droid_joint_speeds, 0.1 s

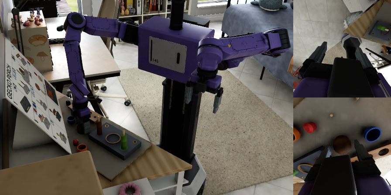R joints 117 40 37 102 -58 -61 88, 525 -243 40, -1 0 -100, -42 -91 1, 76. L joints 158 52 39 100 -15 -116 69, 492 310 366, -3 0 -100, -1 -100 0, 94. Torso joints 755. Base. Camera 1389 582 1006, -72 -40 -56, -51 86 3

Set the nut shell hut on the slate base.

[-0.02, -0.02, 0.00, -0.03, 0.01, 0.02, -0.02, 0.19, -0.01, 0.00, 0.00, -0.01, 0.00, 0.00, -0.01, 0.00, 0.000, 0.000, 0.000, 0.00]
